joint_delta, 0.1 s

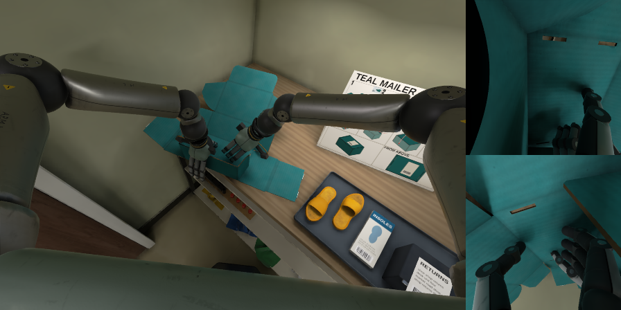R joints 86 18 -113 84 -36 0 8, 598 47 858, 18 46 -87, -85 51 9, 59, tips 0 -39 145, 23 38 147, 0 38 146, -23 38 146. L joints 91 31 -118 98 -58 -10 -44, 546 155 837, 16 -3 -99, 93 -34 16, 126, tips 0 75 145, 23 -74 147, 0 -73 147, -23 -75 147. Torso joints 765. Base. Head 6 54. Camera 125 7 1481, 58 6 -82, 10 -99 0

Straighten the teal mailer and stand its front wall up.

R492497493500509481494499t500500500i500499501m500500500r500500500 L495497498490504501494500t500500500i500500500m500500500r500501500 B500500500 E499500
